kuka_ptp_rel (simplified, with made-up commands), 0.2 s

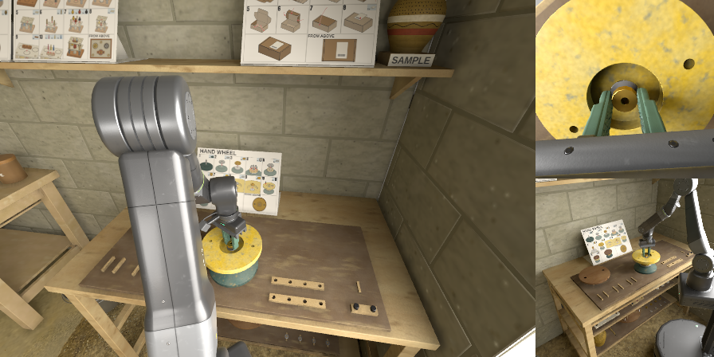R joints 21 31 102 0 47 -134, 418 -210 134, 0 0 -100, 92 38 0, 28. Torso joints 468. Base. Camera -93 -47 730, 72 -44 -54, -52 -85 0

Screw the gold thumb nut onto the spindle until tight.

PTP_REL {A1 0.02, A2 0.02, A3 -0.03, A4 0.04, A5 0.03, A6 23.74}
GRIP(21.2)
